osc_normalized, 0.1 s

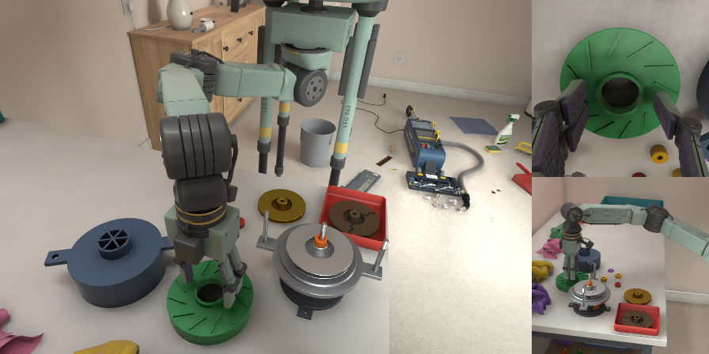R 843 14 62, 0 0 -100, -3 -100 0, 68. Base. Camera 1104 176 489, -77 -23 -59, -32 95 4

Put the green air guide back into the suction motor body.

[0.000, 0.000, -0.035, 0.000, 0.000, 0.000, -0.13, 0.000, 0.000, 0.000]
